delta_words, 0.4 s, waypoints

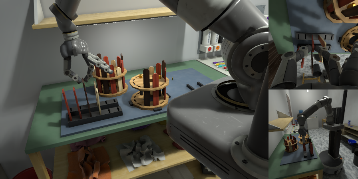R -250 333 782, 7 100 2, 95 -7 30, 6, tips 0 -17 175, 30 124 157, 0 13 178, -30 125 157. Base. Camera 521, -3 46 89, 100 6 0

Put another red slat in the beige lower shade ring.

R right 1 up 32 close 6t500505498i500498502m500490497r500498501
